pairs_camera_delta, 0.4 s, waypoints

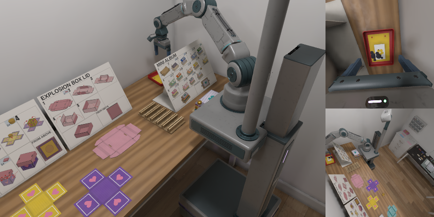R -1 -339 1606, 4 77 64, -65 -47 60, 110. Base. Camera 924, -5 -77 -63

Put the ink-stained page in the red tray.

position x=-1 y=-9 z=-8 rotation rx=-0.3 ry=+0.1 rz=-0.2 | base forward=+0 left=+0 turn_left=+0.0
